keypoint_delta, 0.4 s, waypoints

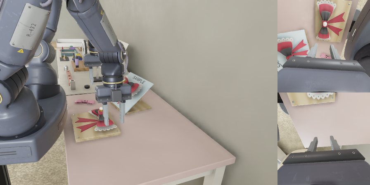R -67 334 594, 5 99 -13, 93 0 37, 42. L -171 283 854, 0 100 0, -93 0 -37, 42. Base. Camera 467, 2 36 93, 100 -5 0

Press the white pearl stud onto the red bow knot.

R500500500500500499500500499 L499500503499500500499500500 B500500500
